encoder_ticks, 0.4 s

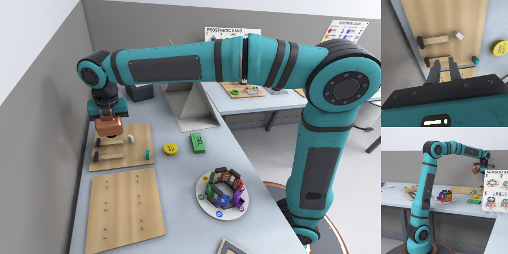R joints 39 13 92 0 76 -122, 615 -455 888, -1 1 -100, -99 13 1, 21. Camera 639 74 1353, -40 -65 -65, -89 44 10
2497,2191,3096,2049,2908,660,21

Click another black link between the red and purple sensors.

2499,2279,3019,2047,2890,714,21
